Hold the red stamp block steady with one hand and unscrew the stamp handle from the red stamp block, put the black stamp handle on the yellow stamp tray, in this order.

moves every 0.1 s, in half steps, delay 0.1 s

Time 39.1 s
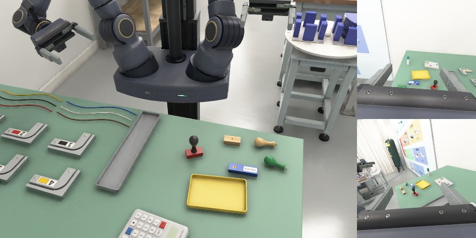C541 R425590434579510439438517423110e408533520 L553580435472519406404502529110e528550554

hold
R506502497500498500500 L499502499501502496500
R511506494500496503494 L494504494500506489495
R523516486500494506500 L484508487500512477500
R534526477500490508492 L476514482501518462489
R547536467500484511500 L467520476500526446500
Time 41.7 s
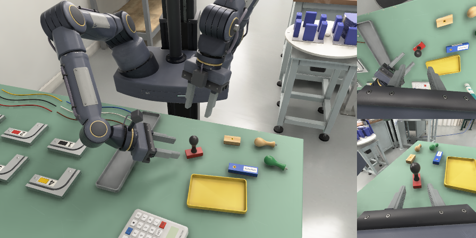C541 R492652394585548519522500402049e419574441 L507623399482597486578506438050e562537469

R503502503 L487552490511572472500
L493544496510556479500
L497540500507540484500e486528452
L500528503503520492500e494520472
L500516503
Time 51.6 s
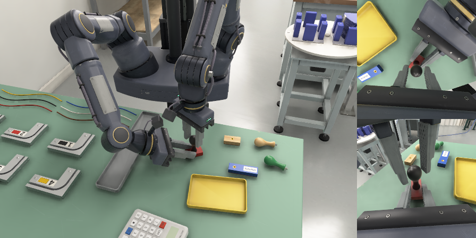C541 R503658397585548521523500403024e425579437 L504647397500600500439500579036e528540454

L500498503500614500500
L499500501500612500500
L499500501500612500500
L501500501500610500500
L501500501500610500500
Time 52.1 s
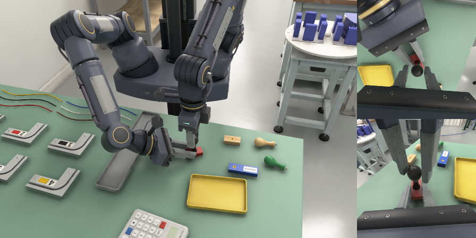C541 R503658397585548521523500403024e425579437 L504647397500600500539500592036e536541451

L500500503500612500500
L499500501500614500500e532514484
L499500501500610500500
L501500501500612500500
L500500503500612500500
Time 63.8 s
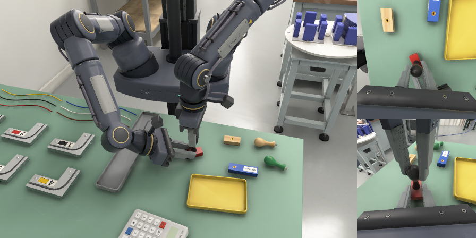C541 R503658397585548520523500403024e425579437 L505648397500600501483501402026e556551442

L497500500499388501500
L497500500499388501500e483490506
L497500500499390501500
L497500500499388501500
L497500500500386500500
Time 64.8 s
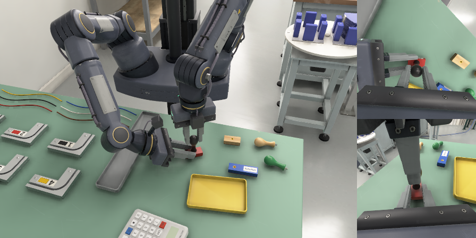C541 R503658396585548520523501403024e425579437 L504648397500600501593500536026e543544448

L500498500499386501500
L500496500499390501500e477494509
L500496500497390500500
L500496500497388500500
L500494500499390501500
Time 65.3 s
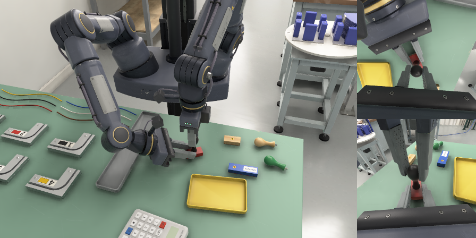C541 R503658397585548520523500403024e425579437 L504647397500600500513500599026e535541451

L500494500500390500500
L500494500499386499500
L499494501499394499500
L499494501499432499500
L499494501499474501500
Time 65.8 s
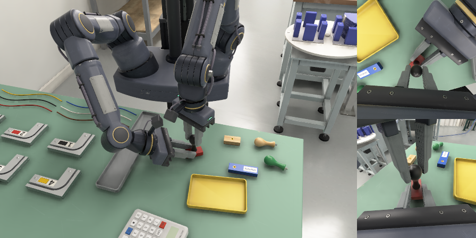C541 R503658397585548521523500403024e425579437 L504647397500600500423500564026e526540454

hold
L501496501500500500500
hold
L500498503500500500500
hold
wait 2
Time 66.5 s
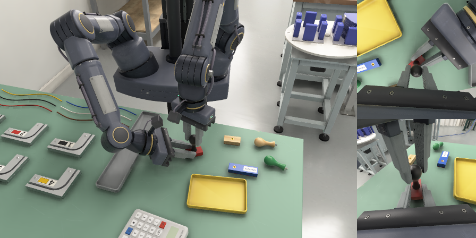C541 R503658397585548521523500403024e425579437 L504647397500600500420500560026e525540455

L499496501500500500510
hold
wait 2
L501500501500502500500
L501500501500534500500
L500498503499580499500
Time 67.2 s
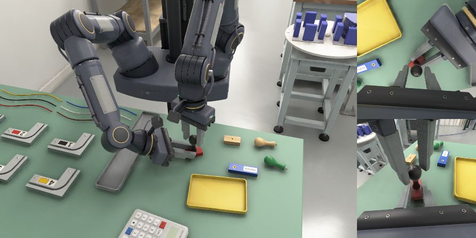C541 R503658397585548520523500403024e425579437 L504647397500600500423500564036e525540455

L500498503499604499500
L501498501500610500500
L501498501500610500500
L500500503500612500500
L500500503500612500500
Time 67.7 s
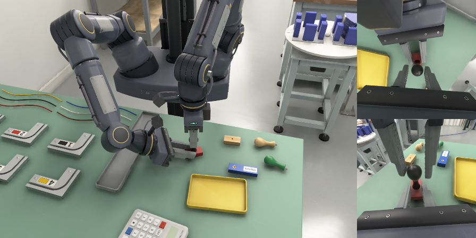C541 R503658397585548521523500403024e425579437 L504647397500600500511500599036e533540452

L499500501500610500500
L499500501500610500500
L500500503500612500500
L501500501500612500500
L501500501500612500500e531514483
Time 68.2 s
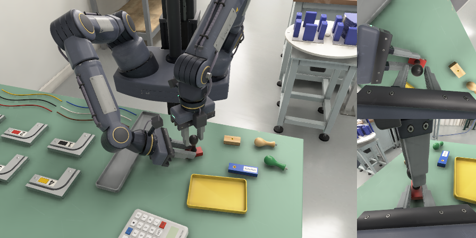C541 R503658397585548521523500403024e425579437 L504647397500600500592500539036e540542449

L499500501500610500500
L499500501500610500500
L500500503500612500500
L500500503500612500500
L500500503499612499500
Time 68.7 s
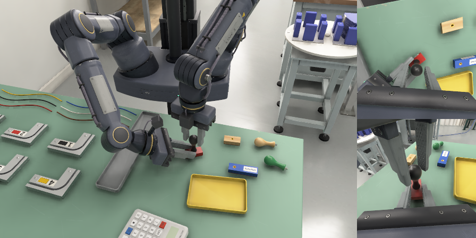C541 R503658397585548520523500403024e425579437 L504648397500600501579501439036e548546446

L499498501499612499500
L500498503500612500500
L501500501500610500500
L501500501500614500500e527522484
L499498501500612500500
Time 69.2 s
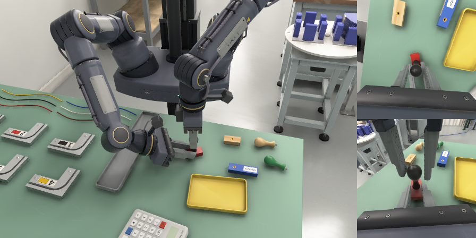C541 R503658397585548520523500403024e425579437 L504648397500600500484500401036e554550443

L499498501500610500500
L499498501499612501500
L500498503499612501500
L500500503500612500500
L499500501499612499500
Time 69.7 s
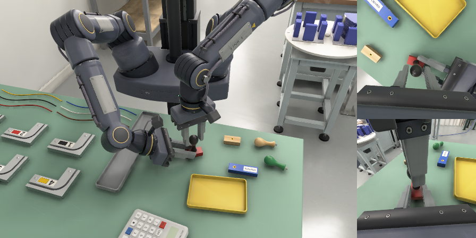C541 R503658397585548520523500403024e425579437 L504647397500600500406500465036e560555440

L499498501499612499500e523528486
L500498503500612500500
L501500501500608500464
L499500501500576500500
L499498501500534500500
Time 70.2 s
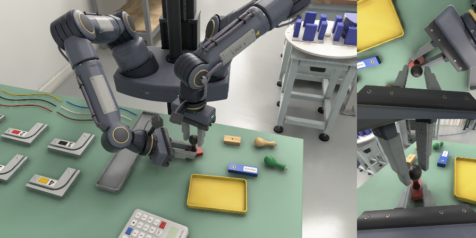C541 R503658397585548520523500403024e425579437 L504648397500600500421500562036e566561437

hold
hold
hold
L500498503500498500500
L500500503500466500500
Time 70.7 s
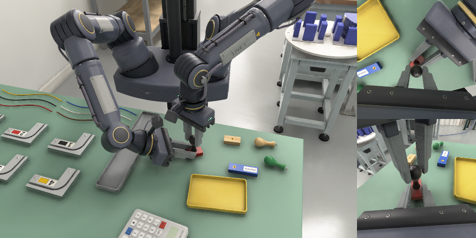C541 R503658397585548520523500403024e425579437 L504648397500600500426500567026e566562436

L500500503500420500500
L500500503500394500500
L499500501500388500500
L497500503500390500500
L497500503501390501500e484486507
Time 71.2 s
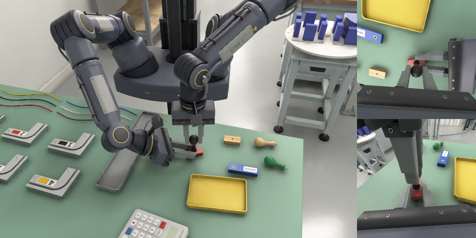C541 R503658397585548520523500403024e425579437 L505648397501600500400501491026e562557438

L497500503500390503500
L497500503499390501500
L496500501499388501500
L496500501499390501500
L496500501499388501500
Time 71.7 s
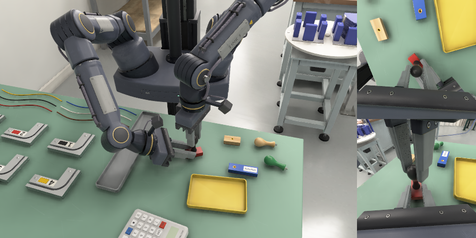C541 R503658397585548520523500403024e425579437 L505648397501600501458501409026e557552442

L496500501499386501500
L496500499499390501500
L496500499499390501500e482490504
L496500499499388501500
L497500500499388501500
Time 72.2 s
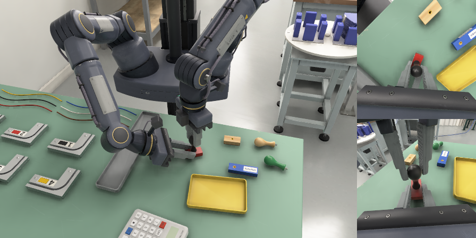C541 R503658396585548520523500403024e425579437 L505647397500600501559501419026e551548444

L497500500499388499500
L497500500499390499500
L499500499500388500500
L499500499499388501500
L499498499499388501500
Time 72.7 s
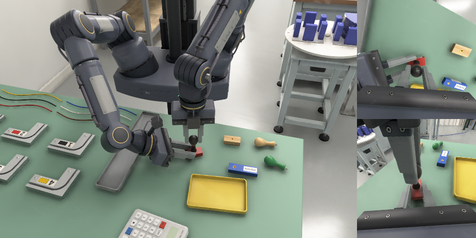C541 R503658396585548520523501403024e425579437 L504647397500600501599500512026e544544447

L500498500499388499500
L500498500500386500500
L500496500499386501500e477494509
L500496500497390500500
L500494500499388499500
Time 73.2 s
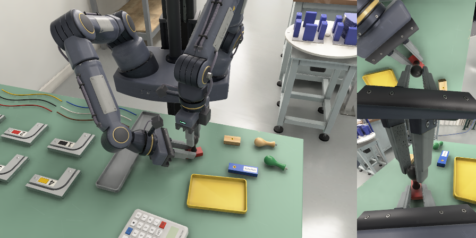C541 R503658397585548520523500403024e425579437 L504647397500600501537500593026e537541451

L500494500500390500500
L500494500499390501500
L500494500497390500500
L499494501499390499500
L499494501500424500500
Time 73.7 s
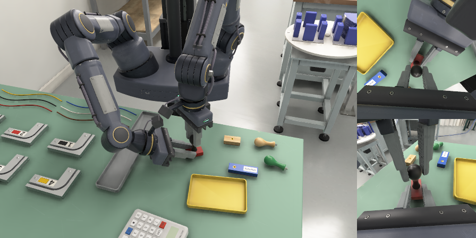C541 R503658397585548521523500403024e425579437 L504647397500600500437500578026e528540454

L499494501500468500500
hold
hold
L500498503500500500500
hold
hold
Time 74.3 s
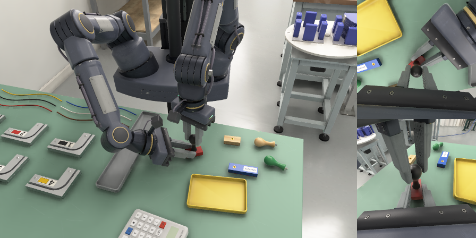C541 R503658397585548521523500403024e425579437 L504647397500600500420500560026e524539455

hold
hold
L500498503
hold
hold
hold
L499498501500500500510
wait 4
L501498501
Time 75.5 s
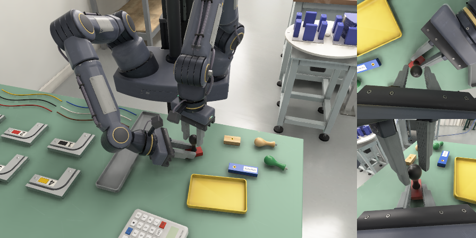C541 R503658397585548520523500403024e425579437 L504647397500600500420500560036e524540455

L501498501500518500500
L501496501500562500500
L501496501500598500500
L500498503500608500500
L500500503500610500500
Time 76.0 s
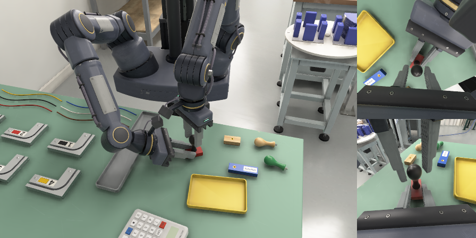C541 R503658397585548520523500403024e425579437 L504647397500600500452500588036e528540454

L500500503500614500500
L500500503499610501500
L499500501499612501500
L500500500500610500500
L501498501500612500500
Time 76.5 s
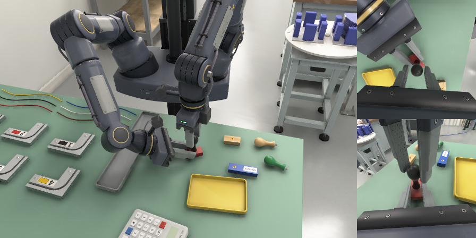C541 R503658397585548520523500403024e425579437 L504647397500600500552500585036e537541451

L500498503500612500500
L500500503499610499500
L499502501499610499500e528514483
L499500501500610500500
L501500501500612500500
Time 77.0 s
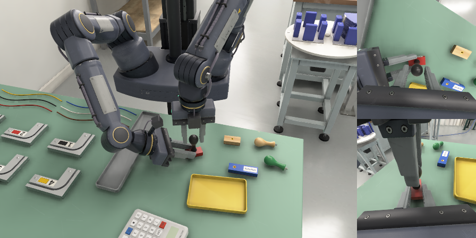C541 R503658397585548520523500403024e425579437 L504647397500600500600500496036e544544448

L500500503500610500500
L500500503500612500500
L499498501500612500500
L499498501500612500500
L499500501500614500500
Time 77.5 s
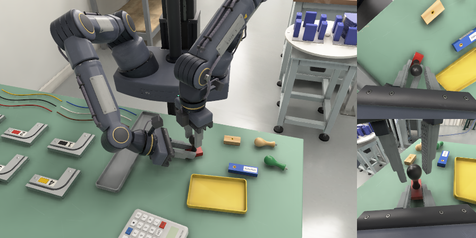C541 R503658397585548520523500403024e425579437 L504647397500600501545501411036e551547444

L500500503499612499500
L500498503497610500500
L500498503499610501500
L501500501500610500500
L500500500500610500500e524526484
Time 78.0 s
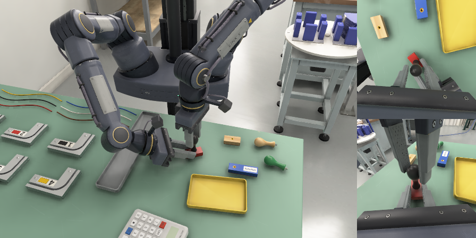C541 R503658397585548520523500403024e425579437 L504647397500600500443500418036e557551442

L499498501500612500500
L500498503500612500500
L500498503499612499500
L499498501497612500500
L499500501500610500500
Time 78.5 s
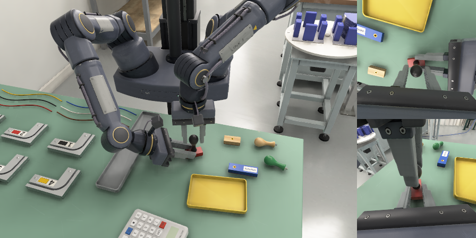C541 R503658397585548520523500403024e425579437 L504647397500600500400500509036e563557439

L499500501500594500464e520528486
L499498501500550500500
L500498503500514500500
hold
hold
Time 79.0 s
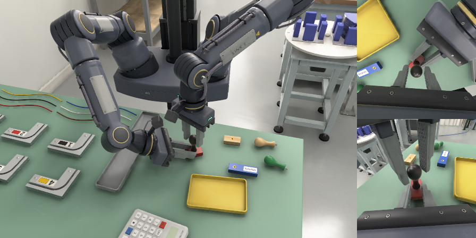C541 R503658397585548520523500403024e425579437 L504647397500600500426500567032e566562436

hold
L500498503500482500500
L500500503500438500500
L499500501500402500500
L499500501500392500500
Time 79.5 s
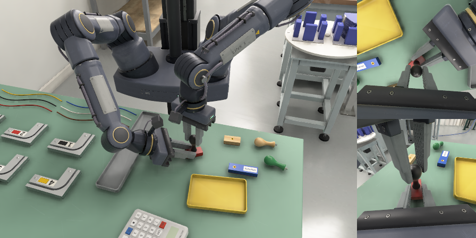C541 R503658397585548520523500403024e425579437 L504647397500600500413500550026e565560437

L499500501500390500500
L499500501501388501500
L497500503500388503500
L497500503499388501500
L496500501500388500500e483486506
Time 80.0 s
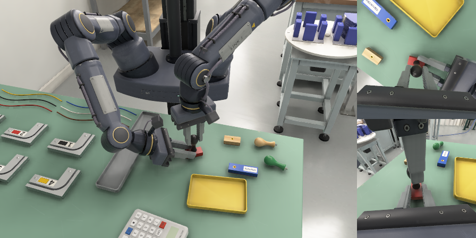C541 R503658397585548520523500403024e425579437 L505647397500600500413501450026e559554441

L496500501500390500500
L496500501499388501500
L496500501499390501500
L497500500499388501500
L497500500499390501500
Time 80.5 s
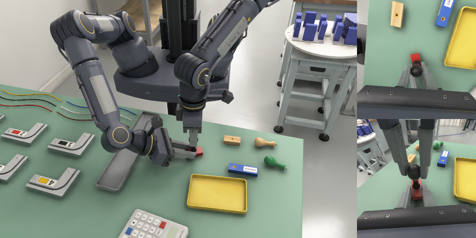C541 R503658397585548520523500403024e425579437 L505647397501600501502501400026e553549443

L497500500499390501500
L497500500500388500500
L497500500500388500500
L497500500500388500500
L497500500499388501500
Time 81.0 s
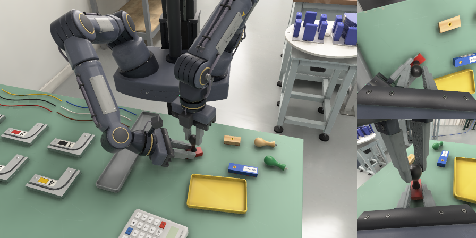C541 R503658397585548521523501403024e425579437 L504647397500600501588500452026e547545446

L499500499499388501500e480494506
L499498499500386500500
L499498499500390500500
L499498499497388500500
L500496500497386500500
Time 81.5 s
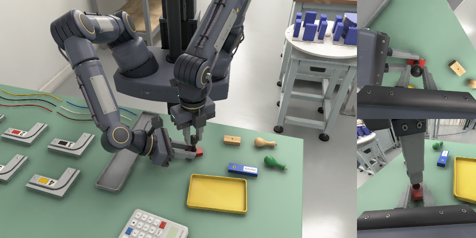C541 R503658396585548521523501403024e425579437 L504647397500600501585499553026e540543449

L500496500499388501500
L500496500499388501500
L500494500497388500500
L500494500499388499500
L500494500499390499500
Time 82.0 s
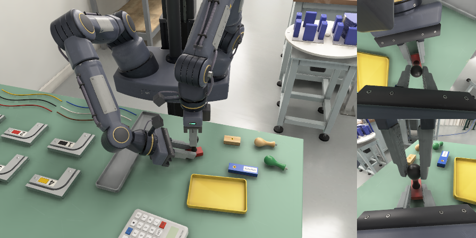C541 R503658397585548520523500403024e425579437 L504647397500600500494500600026e532540453

L500494500499388499500e470496510
L499494501500404500500e469498511
L499496501499448501500
hold
hold
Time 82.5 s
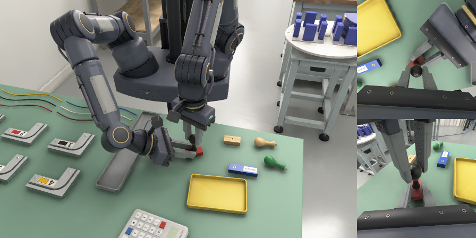C541 R503658397585548521523500403024e425579437 L504647397500600500421500561026e524540455

L500498503500500500500
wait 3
L499498501500500500510
hold
hold
L501496501
hold
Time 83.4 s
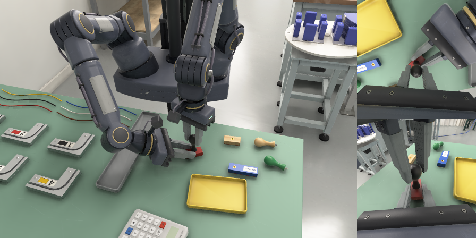C541 R503658397585548521523500403024e425579437 L504647397500600500420500560033e524540455

hold
L500500503
L500498503500530500500
L500498503500576500500
L501498501499604499500
L501498501499610499500
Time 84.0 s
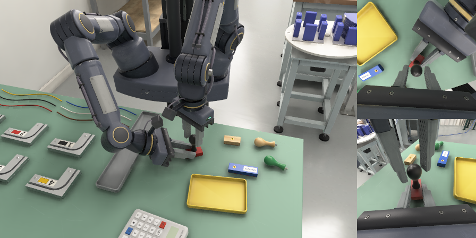C541 R503658397585548520523500403024e425579437 L504646397500600500440500580036e526540455

L499498501500612500500
L500500503500610500500
L501500501500612500500
L500500503500612500500
L499500501500612500500
